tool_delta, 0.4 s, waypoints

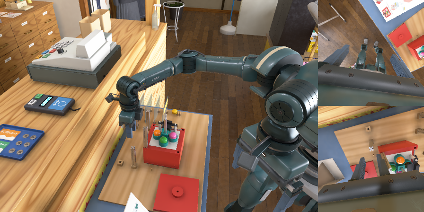R -103 650 683, -1 100 0, 21 0 98, 30. L 205 428 295, 0 100 0, -42 0 91, 110. Base. Camera 876, 0 61 79, 100 -1 0

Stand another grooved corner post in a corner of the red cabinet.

R500502602500500501500 L500500500 B500500500
